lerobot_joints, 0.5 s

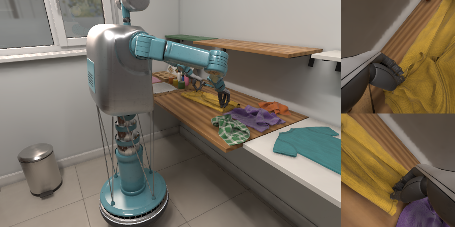R joints 83 37 -109 88 38 -44 75, 575 -189 813, 0 0 -100, 99 11 0, 0, tips 16 39 125, 21 52 126, 5 50 125. L joints 79 28 -101 78 42 -41 60, 607 129 820, 3 -1 -100, -97 25 -3, 0, tips 18 -47 121, 23 -57 125, 5 -52 123. Torso joints 313. Base. Camera -313 -1118 1328, 44 80 -41, 87 -49 -2
{"right_j1.pos": 83.3, "right_j2.pos": 37.3, "right_j3.pos": -109.3, "right_j4.pos": 88.2, "right_j5.pos": 37.7, "right_j6.pos": -44.0, "right_j7.pos": 74.8, "right_grip.pos": 0, "right_thumb_x.pos": 15.7, "right_thumb_y.pos": 39.2, "right_thumb_z.pos": 125.3, "right_index_x.pos": 21.4, "right_index_y.pos": 51.5, "right_index_z.pos": 126.0, "right_middle_x.pos": 4.7, "right_middle_y.pos": 49.6, "right_middle_z.pos": 125.2, "left_j1.pos": 79.1, "left_j2.pos": 28.5, "left_j3.pos": -100.8, "left_j4.pos": 77.6, "left_j5.pos": 42.1, "left_j6.pos": -41.4, "left_j7.pos": 60.2, "left_grip.pos": 0, "left_thumb_x.pos": 17.7, "left_thumb_y.pos": -47.1, "left_thumb_z.pos": 120.6, "left_index_x.pos": 23.1, "left_index_y.pos": -57.2, "left_index_z.pos": 125.1, "left_middle_x.pos": 4.6, "left_middle_y.pos": -51.6, "left_middle_z.pos": 123.3, "t1.pos": 312.5, "forward.pos": 0.0, "left.pos": 0.0, "turn_left.pos": 0.0}

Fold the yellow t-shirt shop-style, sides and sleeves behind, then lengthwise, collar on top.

{"right_j1.pos": 83.3, "right_j2.pos": 37.3, "right_j3.pos": -109.3, "right_j4.pos": 88.2, "right_j5.pos": 37.7, "right_j6.pos": -44.0, "right_j7.pos": 74.8, "right_grip.pos": 24, "right_thumb_x.pos": 15.3, "right_thumb_y.pos": 26.4, "right_thumb_z.pos": 123.9, "right_index_x.pos": 20.8, "right_index_y.pos": 66.7, "right_index_z.pos": 125.1, "right_middle_x.pos": 3.8, "right_middle_y.pos": 67.0, "right_middle_z.pos": 124.6, "left_j1.pos": 79.1, "left_j2.pos": 28.5, "left_j3.pos": -100.8, "left_j4.pos": 77.6, "left_j5.pos": 42.1, "left_j6.pos": -41.4, "left_j7.pos": 60.2, "left_grip.pos": 25, "left_thumb_x.pos": 15.1, "left_thumb_y.pos": -25.7, "left_thumb_z.pos": 124.7, "left_index_x.pos": 20.6, "left_index_y.pos": -66.8, "left_index_z.pos": 125.2, "left_middle_x.pos": 4.4, "left_middle_y.pos": -67.1, "left_middle_z.pos": 125.4, "t1.pos": 312.5, "forward.pos": 0.1, "left.pos": 0.0, "turn_left.pos": 0.0}
